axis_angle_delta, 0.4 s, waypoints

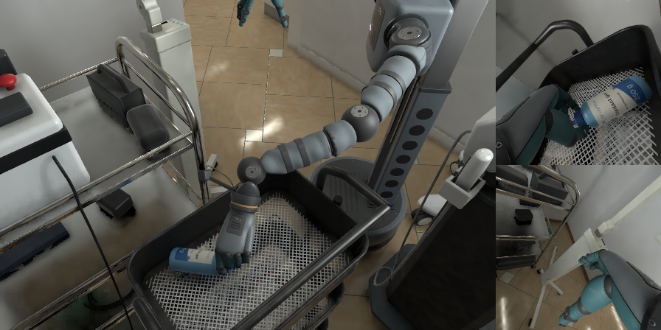R 434 82 1053, 0 0 -100, 100 0 0, 96, tips 15 -12 123, 21 106 124, 4 106 125, -13 107 122, -28 104 102. L 461 665 789, 3 19 -98, -19 -96 -19, 15, tips 16 -27 124, 15 -69 125, 6 -45 63, -10 -42 56, -22 -41 51. Camera 372 1037 1580, 7 -64 -76, -99 -11 0

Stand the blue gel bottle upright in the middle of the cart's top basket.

right position: 0.0 0.0 0.0; rotation: 0.80 -0.54 -0.28 0.1
left position: -1.7 -0.6 4.6; rotation: -0.15 0.75 -0.64 16.1; gripper: 0.0; thumb: 0.2 -2.8 -1.0; index: 0.5 2.9 -1.1; middle: 0.0 0.0 0.0; ring: -0.1 0.0 0.0; little: 0.0 0.0 0.0
